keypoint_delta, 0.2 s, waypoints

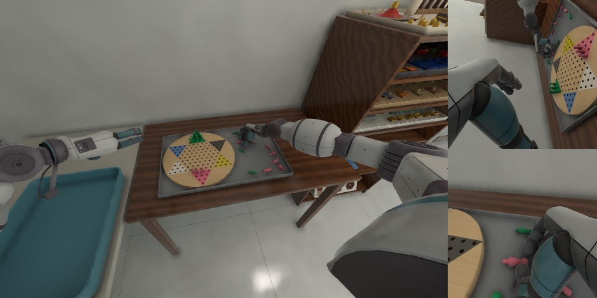R 100 679 705, -53 84 -10, -18 0 98, 8, tips 25 38 133, 26 79 135, 9 54 92. L -373 418 422, -10 66 75, -92 22 -32, 119, tips 21 14 152, 30 -130 154, 6 -130 154. Base. Camera 684, 0 72 69, 100 0 0

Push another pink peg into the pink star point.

R501501500501502504503502496t499503501i500497501m500500500 L500500501500499499499499501t500500500i500500500m500500500 B500500500
